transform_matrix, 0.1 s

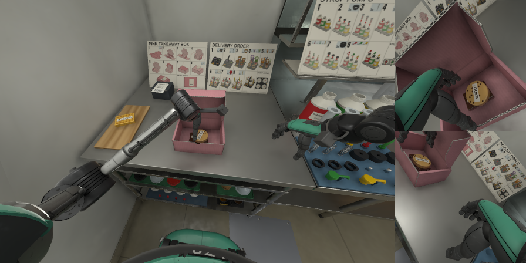R 433 -261 131, 0 0 -100, 90 44 0, 79, tips 15 0 125, 21 94 126, 4 94 125, -13 95 121, -28 95 107. L 509 65 105, 1 0 -100, -100 -3 -1, 95, tips 15 8 124, 21 -102 125, 4 -101 125, -12 -102 122, -28 -99 105. Base. Head 7 42. Camera 124 9 507, 67 9 -74, 12 -99 -1
right matrix: -0.444 0.896 0.001 0.433 0.896 0.444 -0.001 -0.261 -0.001 0.001 -1.000 0.131; gripper: 0.079; thumb: 0.015 0.000 0.125; index: 0.021 0.094 0.126; middle: 0.004 0.094 0.125; ring: -0.013 0.095 0.121; little: -0.028 0.095 0.107
left matrix: 0.029 -1.000 0.007 0.509 -1.000 -0.029 0.002 0.065 -0.002 -0.007 -1.000 0.105; gripper: 0.095; thumb: 0.015 0.008 0.124; index: 0.021 -0.102 0.125; middle: 0.004 -0.101 0.125; ring: -0.012 -0.102 0.122; little: -0.028 -0.099 0.105
base: 0.000 0.000 0.000
head: 0.120 0.733

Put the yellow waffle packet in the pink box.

right matrix: -0.444 0.896 0.001 0.433 0.896 0.444 -0.001 -0.260 -0.002 0.000 -1.000 0.132; gripper: 0.080; thumb: 0.015 -0.001 0.125
left matrix: 0.029 -1.000 0.001 0.472 -1.000 -0.029 0.003 0.095 -0.003 -0.001 -1.000 0.115; gripper: 0.094; index: 0.021 -0.101 0.125; middle: 0.004 -0.102 0.125; little: -0.028 -0.101 0.104
